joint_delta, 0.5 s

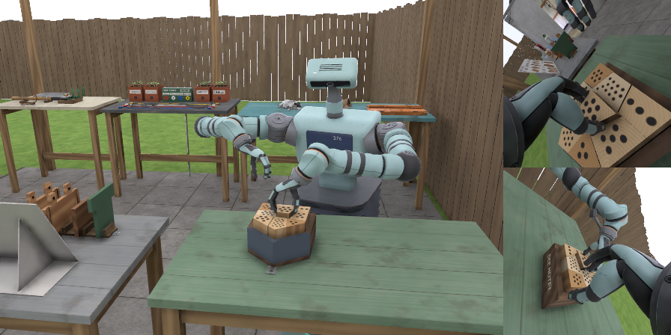R joints 75 78 -46 120 120 -55 6, 479 -121 1017, 10 24 -97, 38 89 26, 52, tips 13 7 104, 18 72 105, 3 71 105. L joints 90 42 -59 82 119 -77 -1, 570 9 951, 0 1 -100, -20 98 1, 47, tips 13 -9 104, 18 -70 105, 3 -67 105. Torso joints 178. Base. Camera 1733 525 1491, -84 -46 -30, -47 88 -2

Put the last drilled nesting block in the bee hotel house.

R501501501501501499501501t500499500i500500500m500500500 L505505488502503512494485t501486498i500509499m500505499 B500500500
